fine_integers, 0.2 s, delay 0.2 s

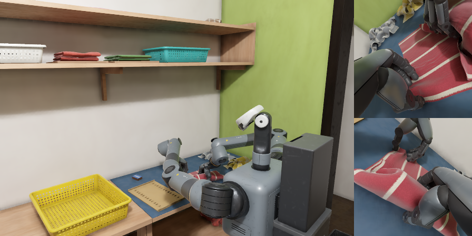R 488 -196 18, 5 -2 -100, 96 -26 6, 30, tips 16 23 124, 26 69 125, 6 71 125, -17 95 121. L 645 -157 17, 4 -1 -100, 6 100 -1, 32, tips 16 -18 124, 25 -68 125, 6 -64 125, -14 -66 121. Base. Camera -389 834 663, 72 -67 -20, -69 -73 -2
48766,-19587,1832,24595,18780,517,3020,1648,2331,12389,2550,6876,12463,560,7127,12474,-1694,9543,12109,64526,-15700,1675,975,31019,-175,3199,1647,-1759,12383,2540,-6768,12481,560,-6449,12466,-1429,-6603,12074,0,0,0

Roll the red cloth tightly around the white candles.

48845,-19617,1764,24616,18777,501,2824,1662,2399,12382,2538,6846,12457,560,6903,12417,-1699,9503,12124,64627,-16296,1076,859,31025,-175,1567,1711,-2662,12420,2415,-5918,12499,560,-5636,12471,-1407,-5909,12075,2,1,0
